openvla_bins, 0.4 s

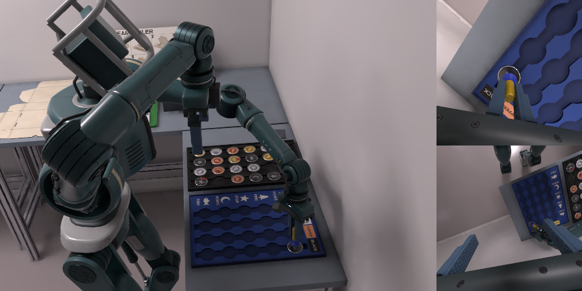R -37 -30 933, 4 79 61, 8 -61 79, 110. L 229 262 1292, 5 91 42, -51 -34 79, 15. Base. Camera 1059, -4 -79 -61

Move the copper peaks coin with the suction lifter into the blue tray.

128 128 128 128 128 128 255 103 96 161 138 122 125 0 128 128 128
